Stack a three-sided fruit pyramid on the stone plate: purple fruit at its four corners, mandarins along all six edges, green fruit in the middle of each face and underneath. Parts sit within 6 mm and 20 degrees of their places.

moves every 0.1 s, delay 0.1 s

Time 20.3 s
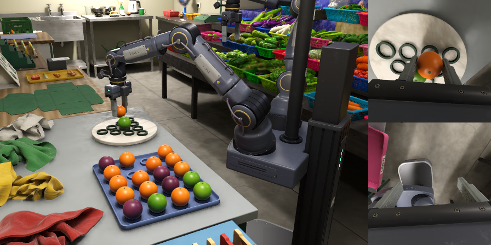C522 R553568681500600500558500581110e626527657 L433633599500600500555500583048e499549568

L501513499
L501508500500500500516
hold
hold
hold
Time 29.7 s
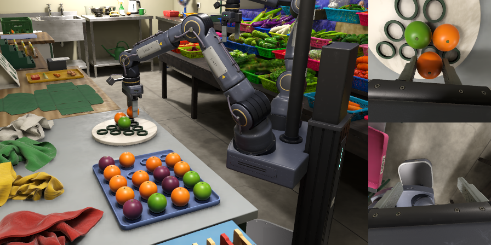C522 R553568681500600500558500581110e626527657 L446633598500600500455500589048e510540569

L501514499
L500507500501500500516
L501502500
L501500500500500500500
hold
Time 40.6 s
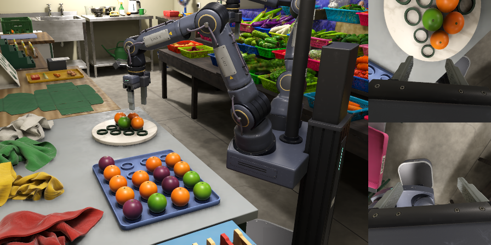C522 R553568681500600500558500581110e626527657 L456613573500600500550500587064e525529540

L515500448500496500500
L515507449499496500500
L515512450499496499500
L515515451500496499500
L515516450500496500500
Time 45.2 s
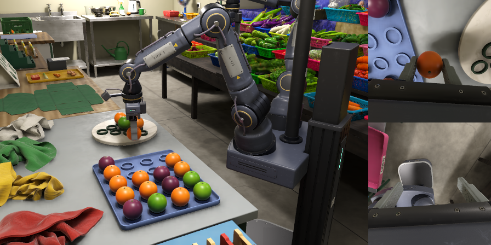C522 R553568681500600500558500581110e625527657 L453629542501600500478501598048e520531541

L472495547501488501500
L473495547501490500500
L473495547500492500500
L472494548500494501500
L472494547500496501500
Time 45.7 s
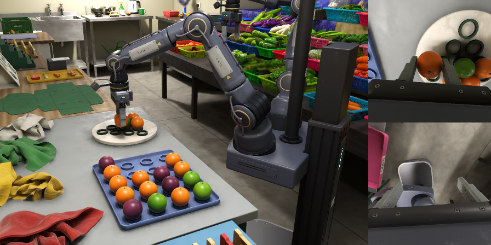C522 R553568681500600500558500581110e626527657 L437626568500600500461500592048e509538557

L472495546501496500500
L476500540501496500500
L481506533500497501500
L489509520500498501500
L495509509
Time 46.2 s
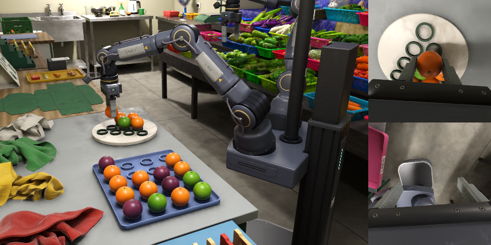C522 R553568681500600500558500581110e626527657 L426628588500600500455500590048e500549569

L499505501
hold
hold
hold
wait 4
L501506499
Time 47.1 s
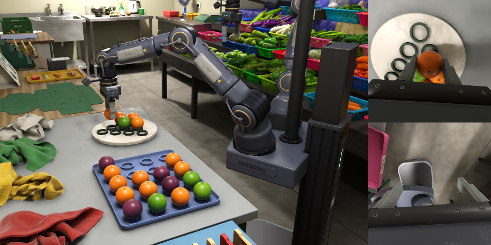C522 R553568681500600500558500581110e626527657 L425629588500600500455500589048e499550569

L501513499
L501518500
L501518500
L501513499
L501507499500500500516
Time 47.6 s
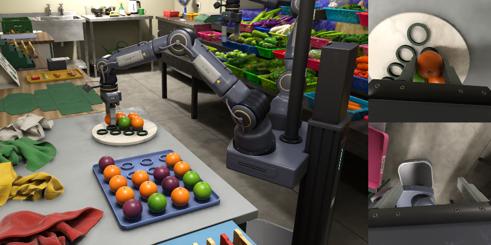C522 R553568681500600500558500581110e626527657 L425637588500600500455500589048e497552570

L501502500
hold
hold
hold
hold
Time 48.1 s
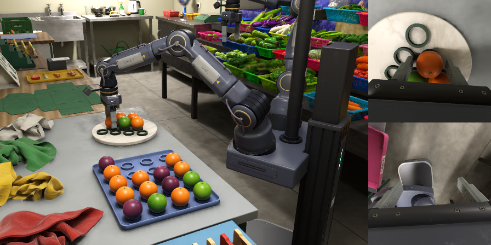C522 R553568681500600500558500581110e626527657 L425639588500600500455500589064e497553571

L501497499
L501495499
L501489499
L502483499500499500500
L505471497500496500500
L510461493500492500500
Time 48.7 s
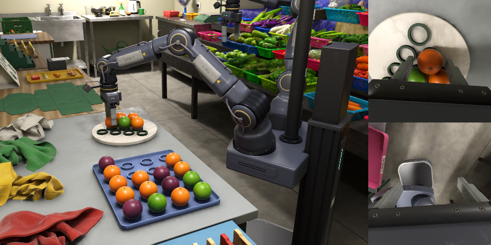C522 R553568681500600500558500581110e626527657 L426633588500600500454500589064e499550569

L518456486500487501500
L526459479500483500500e529472488
L533470472500482500500
L537481468500483500500
L539491464500484499500
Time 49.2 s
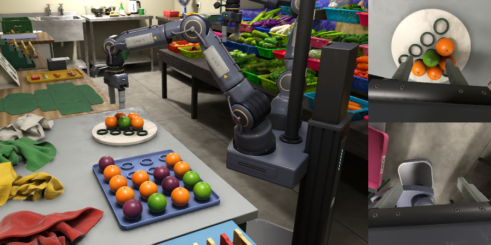C522 R553568681500600500558500581110e626527657 L438614577499600500432499574064e515535560

L540498462500485499500
L539505461500487500500
L538509462500489500500
L537512461500490499500
L535513461500492499500
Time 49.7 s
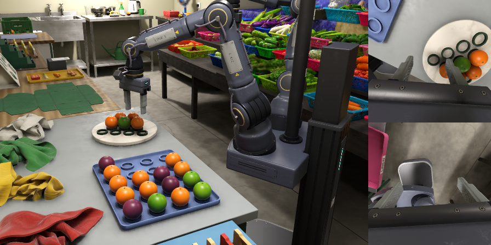C522 R553568681500600500558500581110e626527657 L458616557499600501416499555064e531526541

L535513459499493500500
L533513459499494500500
L532513458500495500500
L531513457500496500500
L531513456500497500500
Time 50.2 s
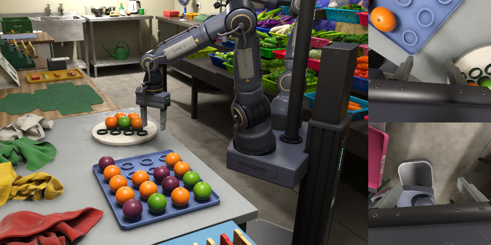C522 R553568681500600500558500581110e625527657 L476623535499600500410499544064e545529516

L530513457500497499500e528514463
L525511462499497499500
L521510467499498500500
L514506477
L509503485500499500500
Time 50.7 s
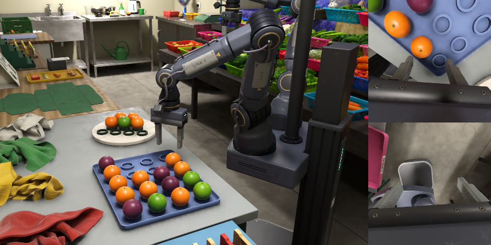C522 R553568681500600500558500581110e625527657 L489630515500600500408499540064e558535502

L504501493
hold
hold
hold
hold
hold
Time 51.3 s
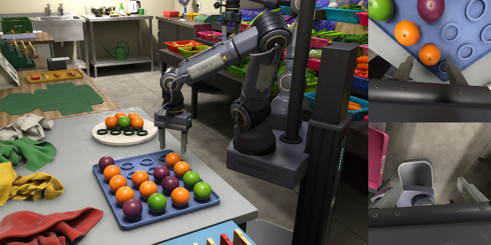C522 R553568681500600500558500581110e625527657 L490630512500600500408500539064e559535502

L500499501
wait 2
L501500500
hold
L501501500
L501508500
L501517500e488497506
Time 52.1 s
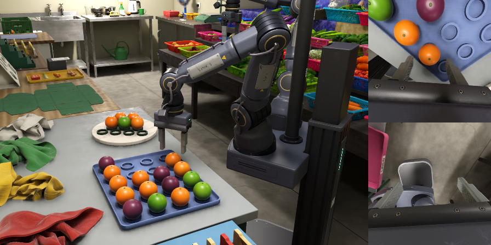C522 R553568681500600500558500581110e625527657 L490632513500600500408500539064e558534503

L501523500e482495509
L501525500500500500495e478494513
L500518500e483495512
L500509499
L501503499
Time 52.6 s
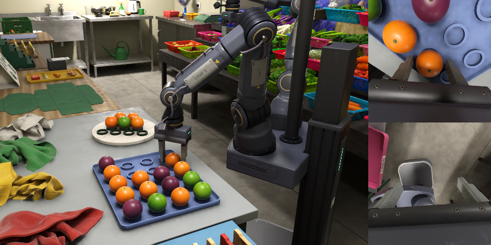C522 R553568681500600500558500581110e625527657 L490642513500600500408500539064e549532508

hold
L501499500500500500495
hold
L501499500500500500495
hold
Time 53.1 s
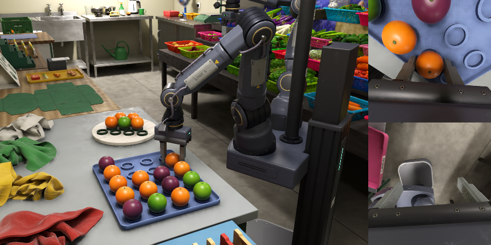C522 R553568681500600500558500581110e625527657 L490642513500600500408500539051e549532508

L501500500500500500495
hold
hold
L500497500500500500496
L500494500
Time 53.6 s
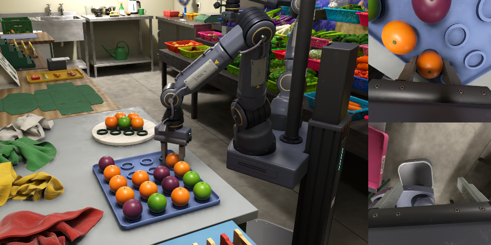C522 R553568681500600500558500581110e625527657 L490642513500600500408500539048e549532508

L500489501
L498484504
L491479514500497500500
L482477525500494500500
L475483535500491500500
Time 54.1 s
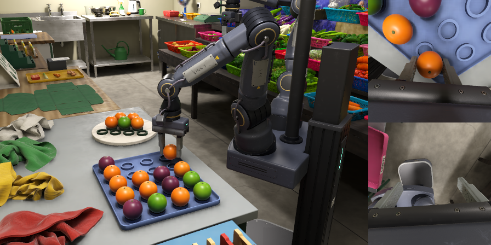C522 R553567681500600500558500581110e625527657 L486633518500600500406500535048e550531509

L471490542500488500500
L468494545500488500500
L468495544500489501500
L468496544500491501500
L469496543501493501500e473503552
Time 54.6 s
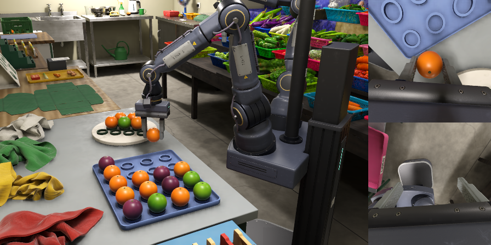C522 R553568681500600500558500581110e625527657 L469630541500600499401500516048e533526538

L468496544501494501500e475507548
L469495543500495501500e477510540
L469495543500496500500
L470496542
L472498539501498500500
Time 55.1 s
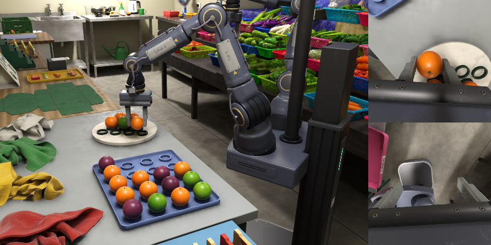C522 R553568681500600500558500581110e626527657 L452628565501600499400501508048e520532561

L477499531
L485502520500499501500
L493505511500499501500
L498504504
hold
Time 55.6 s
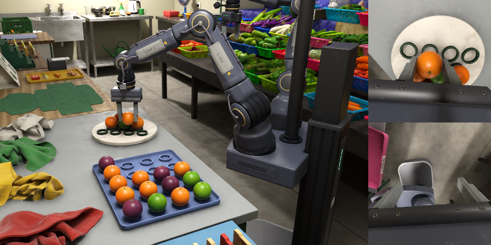C522 R553568681500600500558500581110e626527657 L445630576500600500400500505048e515537568

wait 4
L501499499
hold
hold
L501505499
L501512499
L501518499
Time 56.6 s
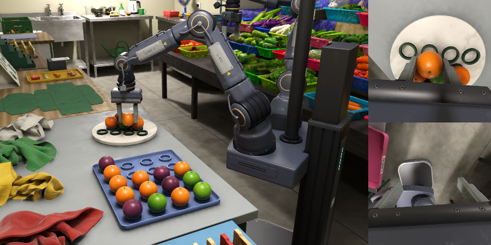C522 R553568681500600500558500581110e626527657 L445632575500600500400500505048e514537568

L501518499
L501513499
L501507500500500500516
hold
hold
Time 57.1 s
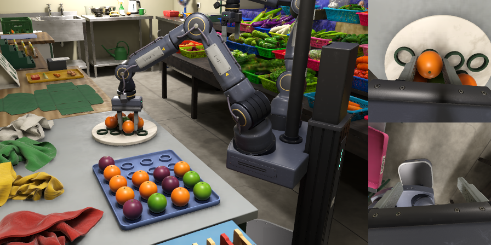C522 R553568681500600500558500581110e626527657 L445639575500600500400500506048e512539570

hold
hold
hold
L501500499
hold
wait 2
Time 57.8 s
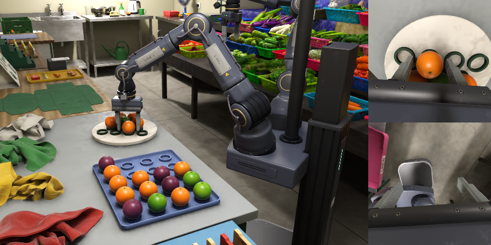C522 R553568681500600500558500581110e626527657 L445639575500600500400500505064e512539570

L500497500
L500494500
L501488499
L502480497
L503469490500502500500
L504460481500504500500
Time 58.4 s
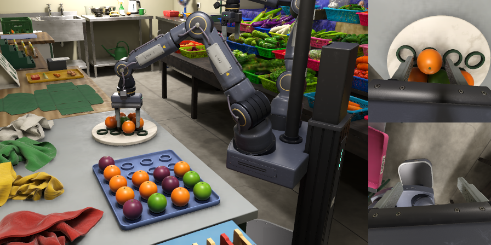C522 R553568681500600500558500581110e626527657 L445632574500600500400500506064e515536567

L505462469501505500500
L507471457500505500500
L507484447500506500500
L507494444500506500500
L505503444500506500500
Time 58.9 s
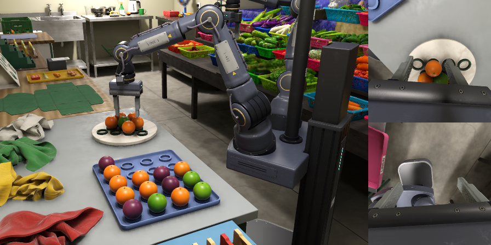C522 R553568681500600500558500581110e626527657 L448618554500600501401500516064e521530551

L503508444499506500500
L501511445499506500500
L500511445500506500500
L499511444500506500500
L498511445500506500500
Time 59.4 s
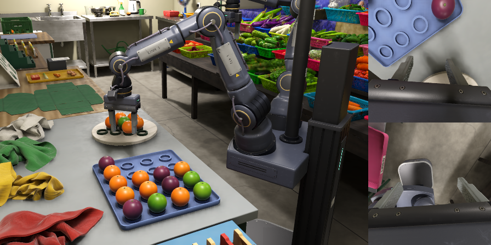C522 R553568681500600500558500581110e626527657 L448622523500600500404500527064e516533542

L496512445500506500500
L494512445499506501500
L494510452499506501500
L495508459500505500500
L496505471500503500500
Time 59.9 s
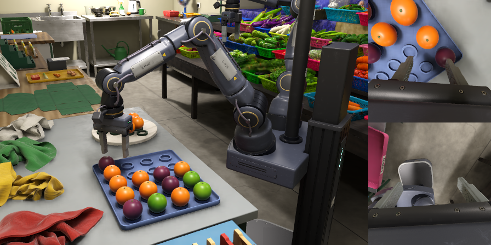C522 R553568681500600500558500581110e626527657 L445629496500600500407500537064e505541535

L497503481
L499501493500501501500
L501499498
hold
hold
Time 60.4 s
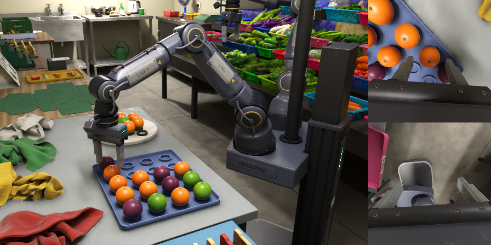C522 R553568681500600500558500581110e626527657 L444630489500600501408500540064e503544532

hold
hold
hold
L501499501
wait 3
L501507500
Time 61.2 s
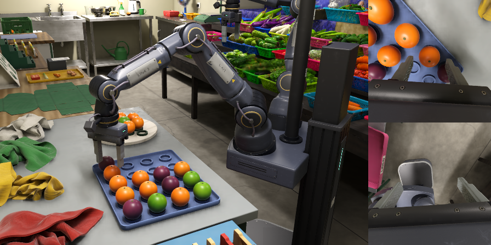C522 R553568681500600500558500581110e626527657 L444630489500600500408500540064e503544532

L501517500
L501524500
L501525500500500500495
L501518501
L501510501
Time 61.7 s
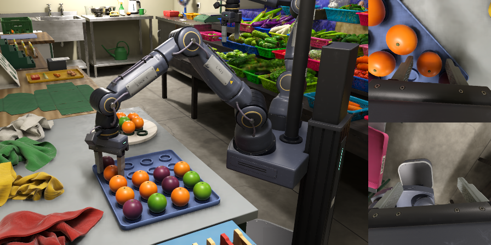C522 R553568681500600500558500581110e626527657 L444641489500600500408500540059e499547532

L501503500499500500495
hold
L501499500500500500495
hold
L501499500500500500495
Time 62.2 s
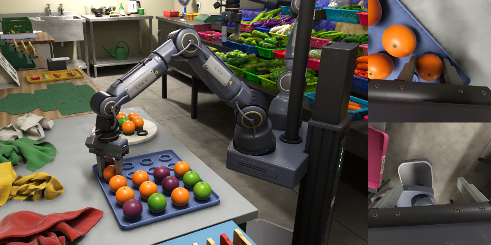C522 R553568681500600500558500581110e626527657 L444642489500600500408500540051e499548532

hold
hold
L502496500500500501496
L502494500
L501488501
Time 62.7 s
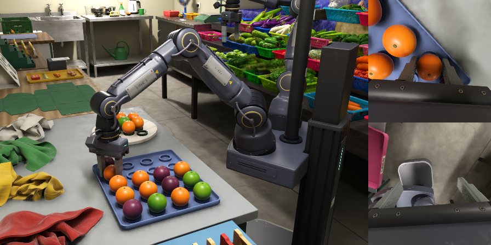C522 R553568681500600500558500581110e626527657 L444641489500600500408500540048e499547532

L500482503
L499472511501501499500
L498466522
L495469535501502500500e512487516
L494478546501503500500
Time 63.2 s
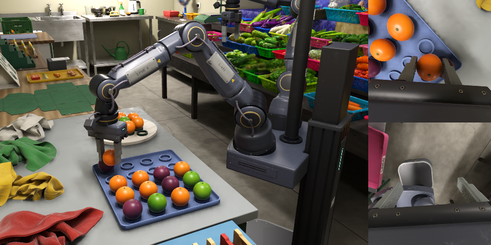C522 R553568681500600500558500581110e626527657 L442628498500600501409500541048e505542536

L492488552501503499500
L492495554502503499500
L492500554502503499500
L492501555502503499500
L492501553502503499500
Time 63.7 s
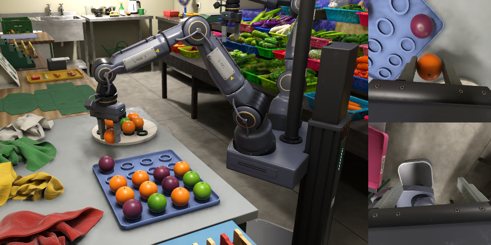C522 R553568681500600500558500581110e626527657 L437626527502600503411500546048e507539546

L492500553502503500500
L492500554501504500500
L492500554501504500500
L492500555502503499500
L493500552502503499500
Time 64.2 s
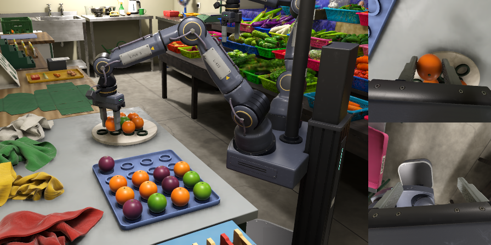C522 R553568681500600500558500581110e626527657 L433626556504600505414500552048e505541556

L493501547502503499500
L494503538
L496505525501501500500
L499506513
L501504505
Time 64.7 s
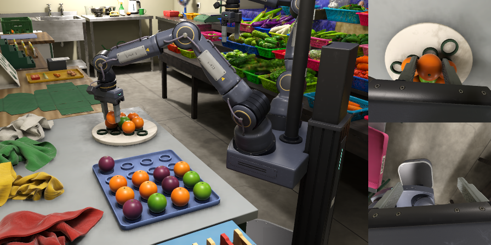C522 R553568681500600500558500581110e626527657 L430629573505600507416500554048e501546564

hold
hold
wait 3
L500499498
hold
hold
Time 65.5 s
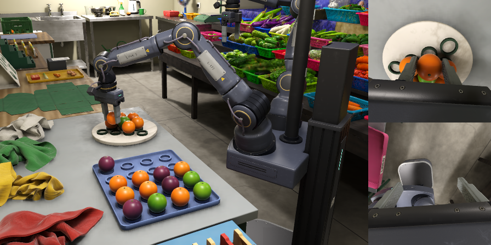C522 R553568681500600500558500581110e626527657 L430629573505600507416500554048e501546564

hold
L502506500
L502513501500501500500
L502518501
L502518501
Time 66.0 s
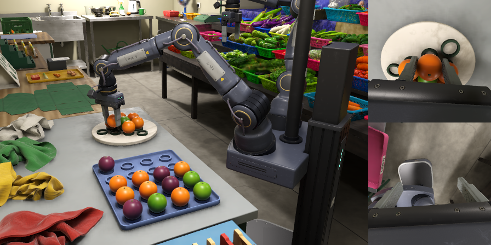C522 R553568681500600500558500581110e626527657 L430634574505600507417500555048e500547565

L502514501
L502507501500500500510
L501502500500500501507
hold
hold
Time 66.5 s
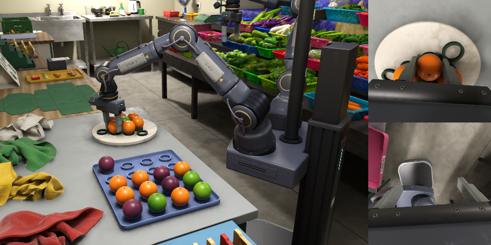C522 R553568681500600500558500581110e626527657 L430638574504600507417500555052e499548565

hold
hold
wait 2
L500497497
L499494496500500500509
L499493497
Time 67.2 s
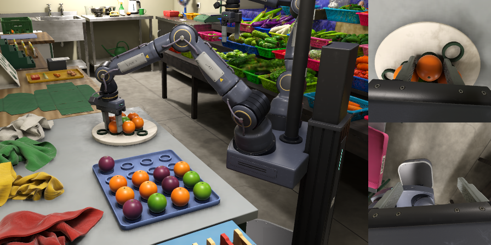C522 R553568681500600500558500581110e626527657 L430638574504600507417500555055e499548565

L500493498
L501489497
L501484494
L503481482500498500500
L505481469500497500500
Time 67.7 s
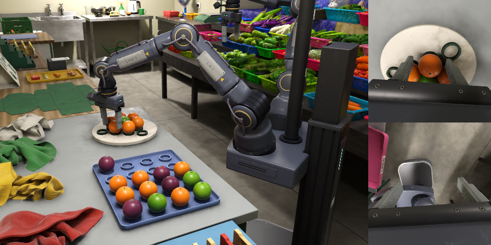C522 R553568681500600500558500581110e626527657 L430632571504600507416500555064e501546562

L506487455499495500500
L506496448498494501500
L506501445498494501500
L507502444498494501500e501497484
L507502445498494501500
